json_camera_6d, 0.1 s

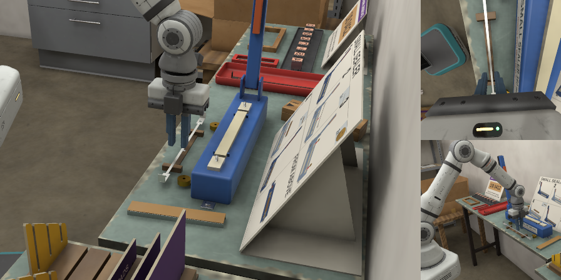R -65 0 1140, -4 88 48, 96 16 -21, 16. Base. Camera 592, 4 -88 -47
{"arm": {"position": [-0.065, 0.000, 1.140], "rotation": [0.261, -0.452, 0.853, 0.965, 0.158, -0.211], "gripper": 0.016}, "base": [0.000, 0.000, 0.000]}

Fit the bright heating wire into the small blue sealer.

{"arm": {"position": [-0.064, 0.017, 1.150], "rotation": [0.262, -0.452, 0.853, 0.964, 0.158, -0.212], "gripper": 0.013}, "base": [0.000, 0.000, 0.000]}
